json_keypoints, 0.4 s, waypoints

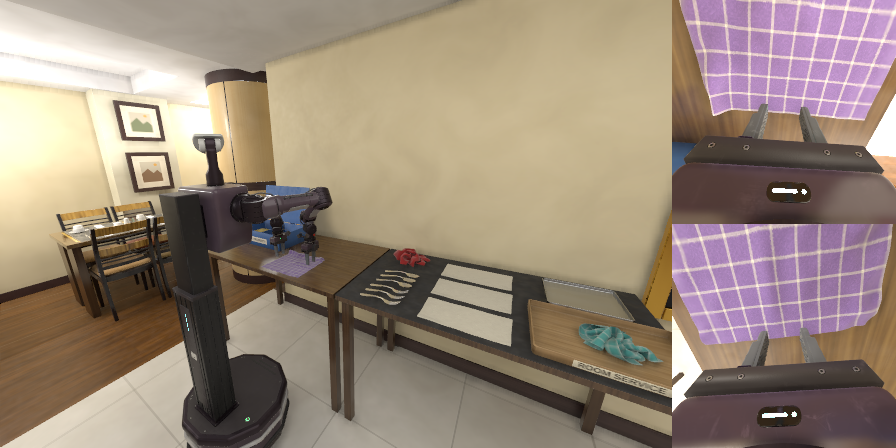R 496 -146 42, 0 4 -100, 100 0 0, 45. L 499 111 42, 0 -4 -100, -100 0 0, 45. Base. Camera -591 -1064 656, 80 54 -26, 55 -83 -3
{"right": {"points": [495.8, -149.8, 161.8, 463.5, -145.5, 41.8, 528.4, -145.7, 41.9]}, "left": {"points": [498.1, 115.8, 161.9, 466.0, 111.4, 41.8, 531.2, 111.2, 42.1]}, "base": [0.0, 0.0, 0.000]}

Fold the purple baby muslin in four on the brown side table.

{"right": {"points": [492.4, -151.4, 135.3, 459.6, -147.1, 15.5, 524.5, -147.2, 15.3]}, "left": {"points": [492.8, 115.9, 134.2, 460.2, 111.6, 14.2, 525.5, 111.4, 14.3]}, "base": [-0.2, -0.1, 0.000]}
